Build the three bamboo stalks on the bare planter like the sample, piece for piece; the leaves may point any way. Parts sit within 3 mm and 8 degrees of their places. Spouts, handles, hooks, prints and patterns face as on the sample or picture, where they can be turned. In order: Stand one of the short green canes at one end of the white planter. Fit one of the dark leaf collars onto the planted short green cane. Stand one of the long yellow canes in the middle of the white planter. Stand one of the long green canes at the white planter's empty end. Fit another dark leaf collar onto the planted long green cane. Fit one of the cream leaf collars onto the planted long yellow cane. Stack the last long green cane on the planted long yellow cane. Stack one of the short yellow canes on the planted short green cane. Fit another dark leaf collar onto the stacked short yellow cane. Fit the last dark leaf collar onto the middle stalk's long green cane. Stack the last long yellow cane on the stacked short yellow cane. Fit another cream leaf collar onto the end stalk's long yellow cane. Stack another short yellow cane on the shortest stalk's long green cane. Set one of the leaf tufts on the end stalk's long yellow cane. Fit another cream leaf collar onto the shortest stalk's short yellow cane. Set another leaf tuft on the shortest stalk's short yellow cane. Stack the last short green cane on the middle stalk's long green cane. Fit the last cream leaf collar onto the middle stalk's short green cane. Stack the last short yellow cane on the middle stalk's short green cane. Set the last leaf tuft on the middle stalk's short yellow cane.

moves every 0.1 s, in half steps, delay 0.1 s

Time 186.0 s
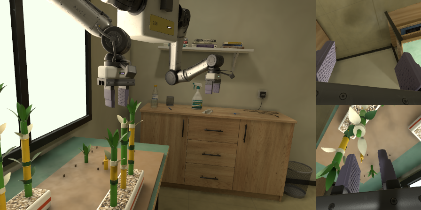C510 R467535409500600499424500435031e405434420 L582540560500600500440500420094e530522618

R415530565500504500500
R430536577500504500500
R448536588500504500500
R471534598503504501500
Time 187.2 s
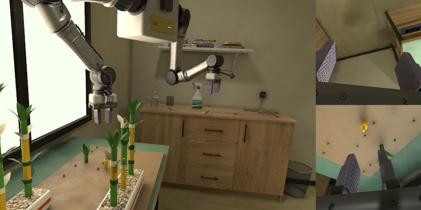C510 R450567456500600500420500440031e420460415 L582540560500600500440500420094e530522618

R501580515
R500576509
R502570504
R501560502e528544510
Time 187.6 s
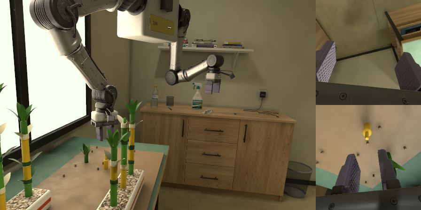C510 R451584459500600500420500440031e427474418 L582540560500600500440500420094e530522618

R500546500e524532507
R500526500
hold
hold
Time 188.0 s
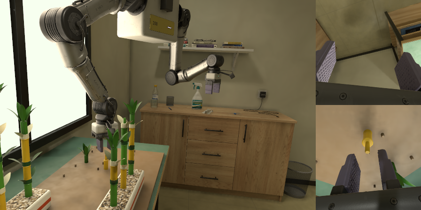C510 R451592460500600500420500440031e430478419 L582540560500600500440500420094e530522618

hold
hold
R503520494
R506540490501502502500
R508556493
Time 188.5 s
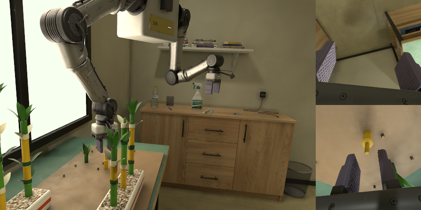C510 R451595459500600500420500440031e432481420 L581540560500600500440500420094e530522618

R506560494500500500469
R503552496
R500534500
R500516500
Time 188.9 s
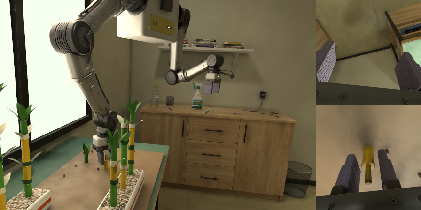C510 R452606458500600500420500441031e435487424 L582540560500600500440500420094e530522618

hold
hold
R500500500
hold
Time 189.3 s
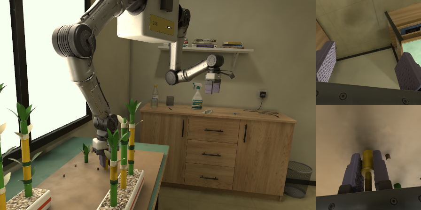C510 R452608458500600500420500441017e436489425 L582540560500600500440500420094e530522618

hold
R500476500e498482488
R498450496e488462477
R488428477e471438468
R476414461e458418464
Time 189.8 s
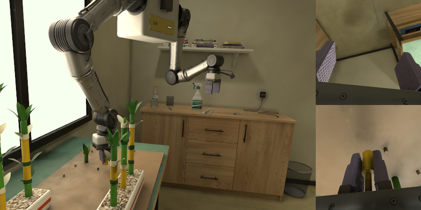C510 R451599456500600500420500441017e433481420 L582540560500600500440500420094e530522618

R465414444500498500500
R461422432
R456432424500498500500
R453440418500498500500
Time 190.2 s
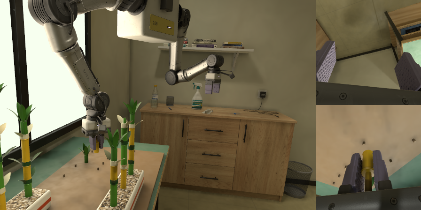C510 R443582443500600500420500440017e421462415 L582540560500600500440500420094e530522618

R451442418500498500500
R455442417500498500500
R466438416500496500500
R482434416
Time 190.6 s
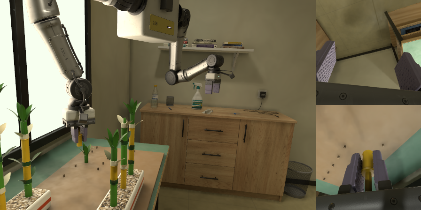C510 R434569425500600500421500438017e410445417 L582540560500600500440500420094e530522618

R506428424500496500500
R530424434500496500500
R556426449
R576432463500496500500
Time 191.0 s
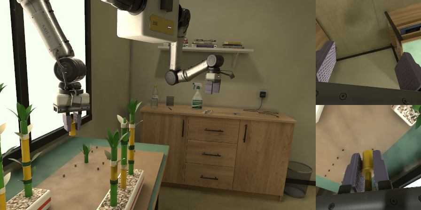C510 R440553410500600500423500437017e402435422 L582540560500600500440500420094e530522618

R589438475
R595444482
R597448486500498500500
R595448487500496500500
